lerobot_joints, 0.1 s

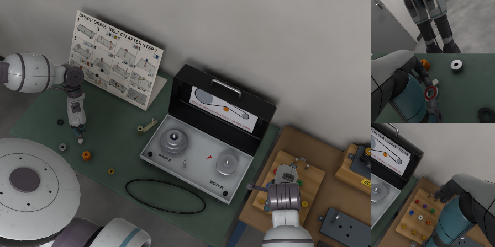R joints -7 74 19 125 61 -70 31, 520 -472 1117, 0 0 -100, 100 0 0, 119, tips 21 -14 152, 30 130 154, 6 130 155. L joints 85 59 -112 92 120 -69 -117, 492 348 836, 1 0 -100, 71 71 1, 16, tips 24 -33 133, 26 -83 135, 9 -55 79. Torso joints 565. Base. Camera -144 -411 2537, 45 20 -87, 48 -88 5
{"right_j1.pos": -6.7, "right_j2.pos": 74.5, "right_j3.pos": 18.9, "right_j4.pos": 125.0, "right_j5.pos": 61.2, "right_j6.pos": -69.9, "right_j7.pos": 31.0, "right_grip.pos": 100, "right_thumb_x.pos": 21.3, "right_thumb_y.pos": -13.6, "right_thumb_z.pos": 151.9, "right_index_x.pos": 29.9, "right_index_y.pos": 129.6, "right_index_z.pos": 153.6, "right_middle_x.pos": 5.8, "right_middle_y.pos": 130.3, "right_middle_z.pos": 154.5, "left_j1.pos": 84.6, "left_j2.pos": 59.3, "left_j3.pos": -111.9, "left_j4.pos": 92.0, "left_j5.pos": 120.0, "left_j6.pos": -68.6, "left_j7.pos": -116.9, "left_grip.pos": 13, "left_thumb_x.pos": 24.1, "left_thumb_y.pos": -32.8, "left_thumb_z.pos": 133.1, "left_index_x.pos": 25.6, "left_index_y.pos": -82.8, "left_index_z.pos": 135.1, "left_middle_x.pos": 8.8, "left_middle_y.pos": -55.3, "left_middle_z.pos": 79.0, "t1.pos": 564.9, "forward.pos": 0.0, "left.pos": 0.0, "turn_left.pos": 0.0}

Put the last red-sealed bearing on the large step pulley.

{"right_j1.pos": -6.6, "right_j2.pos": 74.6, "right_j3.pos": 18.6, "right_j4.pos": 124.9, "right_j5.pos": 61.2, "right_j6.pos": -69.8, "right_j7.pos": 31.1, "right_grip.pos": 100, "right_thumb_x.pos": 21.2, "right_thumb_y.pos": -13.5, "right_thumb_z.pos": 151.9, "right_index_x.pos": 30.0, "right_index_y.pos": 129.5, "right_index_z.pos": 153.6, "right_middle_x.pos": 5.7, "right_middle_y.pos": 130.2, "right_middle_z.pos": 154.5, "left_j1.pos": 86.6, "left_j2.pos": 55.1, "left_j3.pos": -111.7, "left_j4.pos": 92.9, "left_j5.pos": 120.0, "left_j6.pos": -67.6, "left_j7.pos": -111.6, "left_grip.pos": 1, "left_thumb_x.pos": 25.3, "left_thumb_y.pos": -39.5, "left_thumb_z.pos": 131.3, "left_index_x.pos": 26.8, "left_index_y.pos": -75.2, "left_index_z.pos": 132.6, "left_middle_x.pos": 8.8, "left_middle_y.pos": -55.7, "left_middle_z.pos": 78.7, "t1.pos": 564.9, "forward.pos": 0.1, "left.pos": -0.1, "turn_left.pos": 0.0}
